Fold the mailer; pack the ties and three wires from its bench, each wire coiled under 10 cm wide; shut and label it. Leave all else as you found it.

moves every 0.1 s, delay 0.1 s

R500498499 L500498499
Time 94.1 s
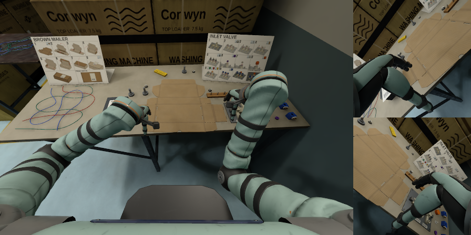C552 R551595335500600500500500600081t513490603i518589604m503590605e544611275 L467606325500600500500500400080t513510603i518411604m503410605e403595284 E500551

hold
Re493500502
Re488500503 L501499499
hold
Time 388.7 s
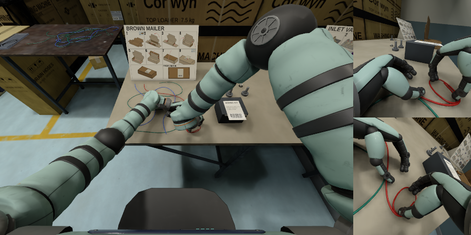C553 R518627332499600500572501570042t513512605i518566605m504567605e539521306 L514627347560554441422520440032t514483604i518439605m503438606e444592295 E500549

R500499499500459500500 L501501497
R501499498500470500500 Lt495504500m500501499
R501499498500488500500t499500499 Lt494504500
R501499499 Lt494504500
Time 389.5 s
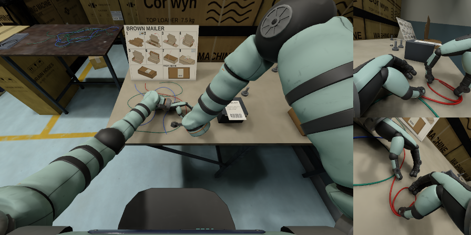C553 R519627333500600500534500594042t513512604i518567605m504567605e542517305 L515627347559554441422519440031t514482604i518439605m503439605e445592295 E500549

R501498500500540501500m500495500
R500495500500547500500t500504500i500496500m500496500 Lt492505500
R500491499500547499500t501510499i499494499m500497499
R500484499500546500500t500501500i500499500m500499500
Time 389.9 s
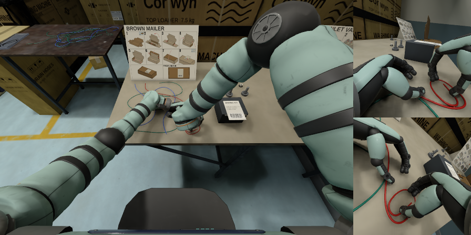C553 R519627333499600500575500566033t512516604i518562605m504562605e539520306 L515627347559554441422519440031t514483604i518439605m504439605e444592295 E500549

R500479499500546500500t501505499i500496499m500497499
R502481501500549500500t500497501i500502501m500500501 Lt491505500
R504486503500552500500
R504489503500554500500
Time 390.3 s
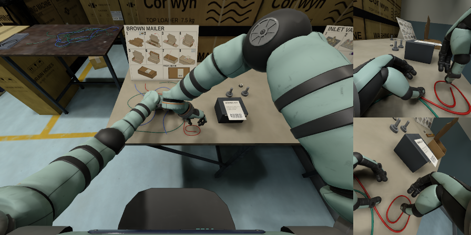C553 R519619333500600501600500500025t513521604i518558605m504559605e539523307 L515627347559554441422519440031t514483604i518439605m503439605e445592295 E500549

R504490503500554500500 Lt491505500
R504490504500554500500
R504489504500553501500
R505489503500553501500 Lt490505500
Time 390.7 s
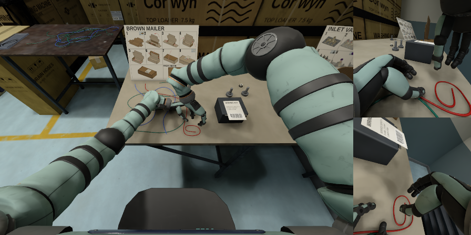C553 R520615335500600500568500426030t513518605i518561606m504561606e544529309 L515627347559554441422519440031t514483605i518439605m503439605e445592295 E500549

R505490503500554500500
R505490503500554500500
R504490503500553501500
R503492502501554501500
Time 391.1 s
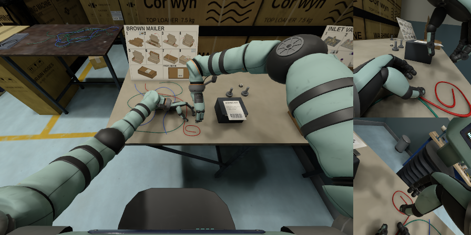C553 R521611337501600500492500400030t513518605i518561606m504561606e559532310 L515627347559554441422519440031t514483605i518439605m503439605e444592295 E500549

R503495501501554501500 Lt489505499
R502497499501554501500e544492488
R500498498501554501500
R499498498501554501500
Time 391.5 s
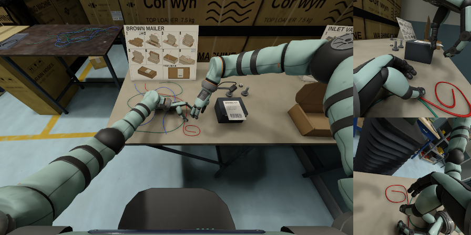C553 R522609338501600500422501438030t513518605i518561606m504561606e579529306 L514627347559554440422519440032t513483605i518439605m503439605e444592295 E500549

R499498499501554501500
R499499499501554501500
R498498498501550501500
R499497498501531501500
